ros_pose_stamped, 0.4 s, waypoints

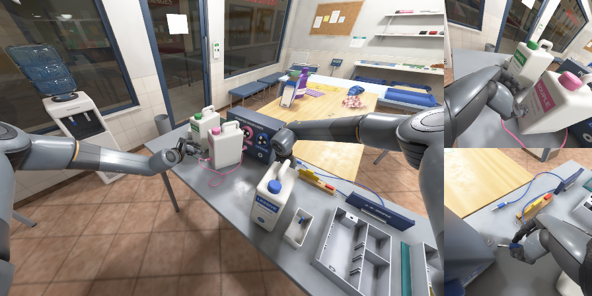R 667 -258 945, 44 24 -87, -21 -91 -36, 3, tips 17 32 123, 25 59 125, 6 45 64, -14 42 57. L 684 136 1016, 45 -73 -51, -83 -56 8, 34, tips 18 -21 124, 26 -72 124, 6 -72 124, -13 -40 66. Base. Camera 136 3 1477, 77 4 -63, 4 -100 0
right_pose: {position: {x: 0.6669, y: -0.2578, z: 0.9448}, orientation: {x: -0.956, y: 0.142, z: -0.206, w: 0.156}}
right_gripper: {position: 0.0028}
right_thumb: {thumb_x: 0.0171, thumb_y: 0.0323, thumb_z: 0.1233}
right_index: {index_x: 0.0245, index_y: 0.0586, index_z: 0.1248}
right_middle: {middle_x: 0.0056, middle_y: 0.0448, middle_z: 0.0637}
right_ring: {ring_x: -0.0135, ring_y: 0.0424, ring_z: 0.0573}
left_pose: {position: {x: 0.6836, y: 0.1361, z: 1.0164}, orientation: {x: 0.776, y: -0.392, z: 0.420, w: 0.261}}
left_gripper: {position: 0.0341}
left_thumb: {thumb_x: 0.0185, thumb_y: -0.0211, thumb_z: 0.1235}
left_index: {index_x: 0.0258, index_y: -0.0720, index_z: 0.1243}
left_middle: {middle_x: 0.0056, middle_y: -0.0715, middle_z: 0.1242}
left_ring: {ring_x: -0.0131, ring_y: -0.0398, ring_z: 0.0662}
base: {forward: 0.0000, left: 0.0000, turn_left: 0.000}

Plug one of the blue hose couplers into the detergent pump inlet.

right_pose: {position: {x: 0.6515, y: -0.2243, z: 0.9392}, orientation: {x: -0.901, y: 0.338, z: -0.225, w: 0.153}}
right_gripper: {position: 0.0000}
right_thumb: {thumb_x: 0.0193, thumb_y: 0.0384, thumb_z: 0.1220}
right_index: {index_x: 0.0245, index_y: 0.0521, index_z: 0.1227}
right_middle: {middle_x: 0.0056, middle_y: 0.0448, middle_z: 0.0642}
right_ring: {ring_x: -0.0136, ring_y: 0.0423, ring_z: 0.0569}
left_pose: {position: {x: 0.6835, y: 0.1364, z: 1.0162}, orientation: {x: 0.776, y: -0.392, z: 0.420, w: 0.262}}
left_gripper: {position: 0.0343}
left_thumb: {thumb_x: 0.0183, thumb_y: -0.0207, thumb_z: 0.1235}
left_index: {index_x: 0.0259, index_y: -0.0726, index_z: 0.1240}
left_middle: {middle_x: 0.0056, middle_y: -0.0719, middle_z: 0.1243}
left_ring: {ring_x: -0.0131, ring_y: -0.0403, ring_z: 0.0666}
